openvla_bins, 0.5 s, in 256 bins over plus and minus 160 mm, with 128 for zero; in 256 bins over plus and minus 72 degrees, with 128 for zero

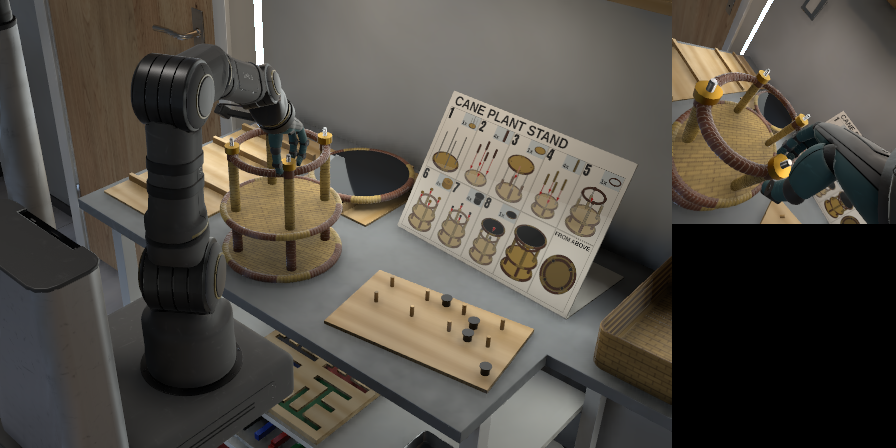R -87 -107 1591, -2 85 52, 50 -45 74, 34, tips 13 16 105, 18 63 105, 3 62 105. Base. Camera 1005, 1 -84 -53

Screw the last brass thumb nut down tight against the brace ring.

128 128 129 129 66 89 110 128 128 128 128 128 128 128 128 128 128 128 128
